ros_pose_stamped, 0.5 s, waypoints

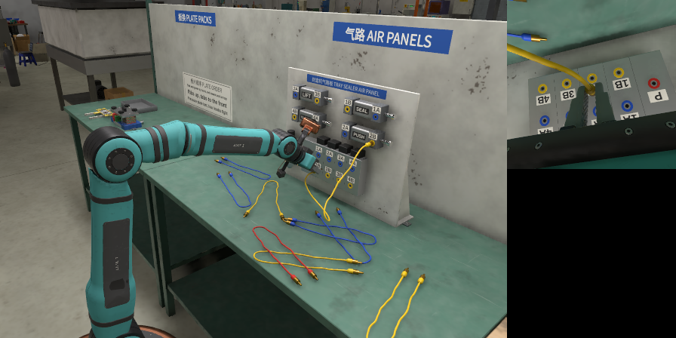R 800 267 999, 72 28 -63, -37 93 0, 12. Base. Camera 214 -944 1597, 25 88 -41, 96 -28 0
pose: {position: {x: 0.8002, y: 0.2675, z: 0.9987}, orientation: {x: -0.171, y: 0.888, z: 0.079, w: 0.420}}
gripper: {position: 0.0122}
base: {forward: 0.0000, left: 0.0000, turn_left: 0.000}

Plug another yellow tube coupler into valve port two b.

gripper: {position: 0.0000}
base: {forward: 0.0002, left: 0.0001, turn_left: 0.000}
